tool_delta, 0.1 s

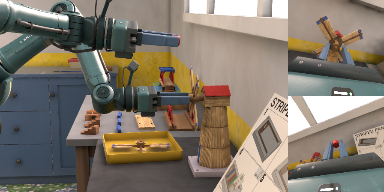R 57 61 911, 99 11 4, 2 11 -99, 19. L 103 227 1130, 100 1 3, 3 0 -100, 38. Camera 420, 0 19 98, 100 1 0

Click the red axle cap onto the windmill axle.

R490488501500500500481 L506485469504495500500
